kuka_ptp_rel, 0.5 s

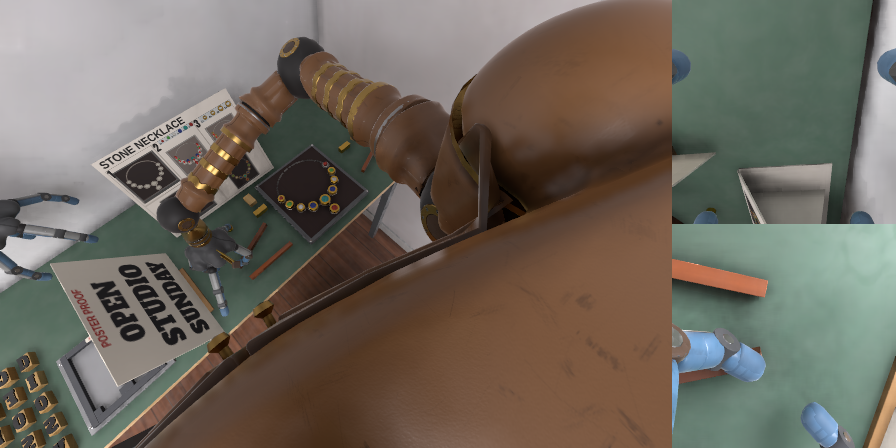R joints 12 79 -115 106 80 -64 32, 441 117 29, -17 8 -98, 43 90 0, 46, tips 0 -33 163, 146 0 158, 0 33 163, -146 0 158. L joints 60 72 -84 84 82 -88 -111, 737 418 167, 2 -20 -98, 68 72 -14, 190, tips 0 105 179, 105 0 179, 0 -105 179, -105 0 179. Torso joints 450. Base. Camera 84 -33 811, 31 -25 -92, -61 -79 0

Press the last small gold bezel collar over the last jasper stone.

R: PTP_REL {A1 0.80, A2 1.04, A3 1.55, A4 1.58, A5 1.20, A6 -1.19, A7 0.61}
R: GRIP(43.0)
R: SET_thumb({thumb_x 0.0, thumb_y 2.1, thumb_z 0.0})
R: SET_middle({middle_x 0.0, middle_y -3.1, middle_z 0.1})
R: SET_ring({ring_x 1.7, ring_y -0.4, ring_z 1.4})
L: GRIP(190.1)
